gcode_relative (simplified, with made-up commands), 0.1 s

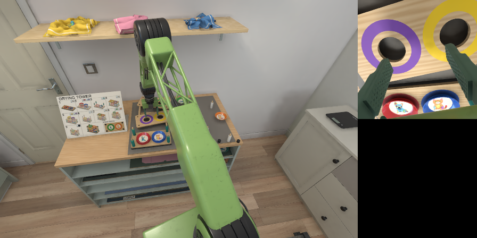R 928 -7 91, 0 1 -100, -14 -99 -1, 77. Base. Camera 16 162 921, 66 -28 -69, -39 -92 0

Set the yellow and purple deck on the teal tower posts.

G91 G1 X0.8 Y-2.4 Z-6.0
